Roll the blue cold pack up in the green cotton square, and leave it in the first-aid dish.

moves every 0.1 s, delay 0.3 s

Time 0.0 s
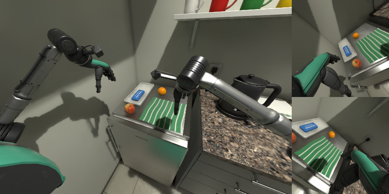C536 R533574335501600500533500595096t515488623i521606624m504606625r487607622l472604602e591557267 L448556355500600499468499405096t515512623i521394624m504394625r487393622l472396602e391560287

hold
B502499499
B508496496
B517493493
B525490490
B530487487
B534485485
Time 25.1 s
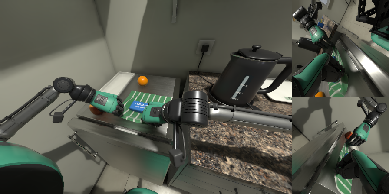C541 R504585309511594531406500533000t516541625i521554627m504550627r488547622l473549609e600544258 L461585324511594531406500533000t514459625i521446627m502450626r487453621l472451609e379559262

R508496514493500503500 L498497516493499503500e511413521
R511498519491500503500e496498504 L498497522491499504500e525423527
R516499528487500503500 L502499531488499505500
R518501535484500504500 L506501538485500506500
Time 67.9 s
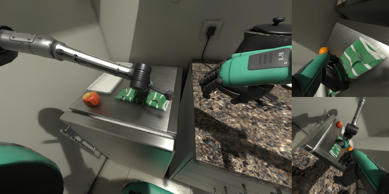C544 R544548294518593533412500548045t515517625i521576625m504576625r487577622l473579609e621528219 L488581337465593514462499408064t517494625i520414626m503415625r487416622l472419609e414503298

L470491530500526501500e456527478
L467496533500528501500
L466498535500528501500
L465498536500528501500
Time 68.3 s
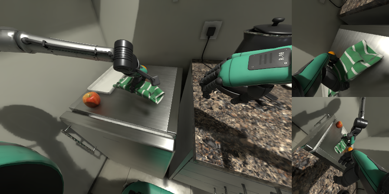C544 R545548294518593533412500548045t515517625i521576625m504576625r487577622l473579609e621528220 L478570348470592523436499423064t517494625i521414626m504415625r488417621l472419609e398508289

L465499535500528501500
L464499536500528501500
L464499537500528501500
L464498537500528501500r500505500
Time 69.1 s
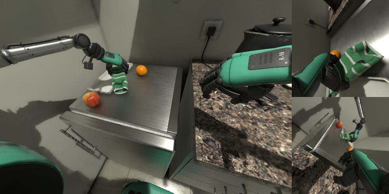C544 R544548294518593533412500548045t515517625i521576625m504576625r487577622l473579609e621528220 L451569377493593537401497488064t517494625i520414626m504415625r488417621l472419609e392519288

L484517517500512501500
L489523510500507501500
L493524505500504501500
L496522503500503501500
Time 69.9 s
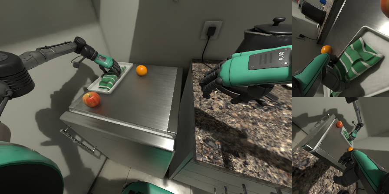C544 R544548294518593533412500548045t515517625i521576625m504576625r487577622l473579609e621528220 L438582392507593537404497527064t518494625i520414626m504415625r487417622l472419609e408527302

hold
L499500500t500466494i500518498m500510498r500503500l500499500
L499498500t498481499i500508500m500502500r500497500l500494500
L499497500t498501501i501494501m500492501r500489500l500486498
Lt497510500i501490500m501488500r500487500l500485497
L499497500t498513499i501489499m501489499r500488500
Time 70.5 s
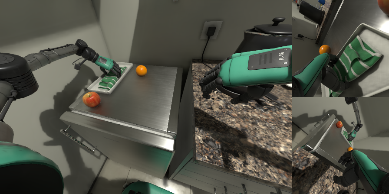C544 R544548294518593533412500548045t515517625i521576625m504576625r487577622l473579609e621528220 L438583392507593537404496527064t518493625i520413626m503414625r487416622l472417609e408527302

L500494500t499510499i500493499m500494499r500495500
L500487500t500503500i500498500
L500478499m500501500
L500469494t500499500i500501500
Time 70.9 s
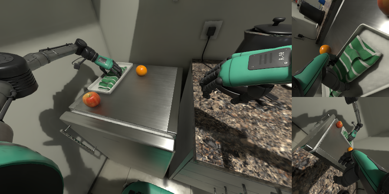C544 R544548294518593533412500548045t515517625i521576625m504576625r487577622l473579609e621528220 L438582392507593537404496527087t515504624i521402625m504402625r487402622l472404607e408527302

L500462488
L500462477
L500465468
L500470465
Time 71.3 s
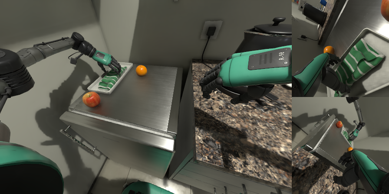C544 R544548294518593533412500548045t515517625i521576625m504576625r487577622l473579609e621528220 L438572390507593537404496527086t515504625i521403626m504403625r487402622l472404606e405522299

L501474468
L501479474
L500484481
L500491489
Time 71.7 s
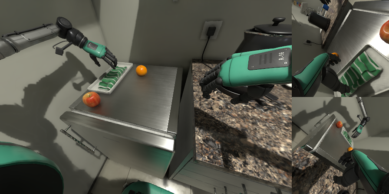C544 R544548294518593533412500548045t515517625i521576625m504576625r487577622l473579609e621528220 L438558378506592538404496527086t515504624i521403625m504403625r487402622l472404606e393518288

hold
L500500500500501499500
hold
L500500500500500500500
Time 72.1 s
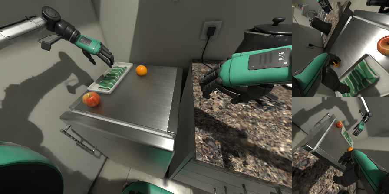C544 R544548294518593533412500548045t515517625i521576625m504576625r487577622l473579609e621528220 L438552371506593537404496527086t515504624i521403625m504403625r487402622l472404606e389518285

hold
hold
hold
hold
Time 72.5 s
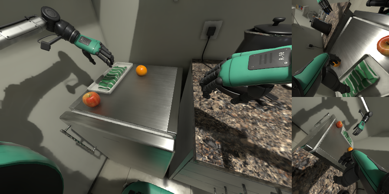C544 R544548294518593533412500548045t515517625i521576625m504576625r487577622l473579609e621528220 L438552371507593537404496527086t515504624i521403625m504403625r487402622l472404606e389518284

hold
hold
hold
hold
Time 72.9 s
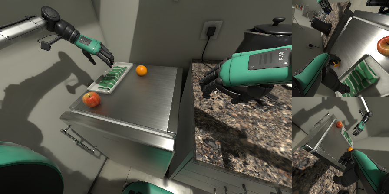C544 R544548294518593533412500548045t515517625i521576625m504576625r487577622l473579609e621528220 L438552371507593537404496527086t515504624i521403625m504403625r487402622l472404606e389518285

hold
hold
hold
hold
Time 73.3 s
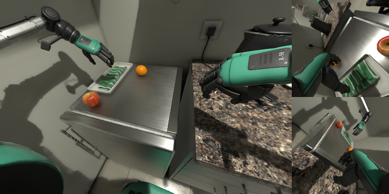C544 R544548294518593533412500548045t515517625i521576625m504576625r487577622l473579609e621528220 L438552371507593537404496527086t515504624i521403625m504403625r487402622l472404606e389518285

done
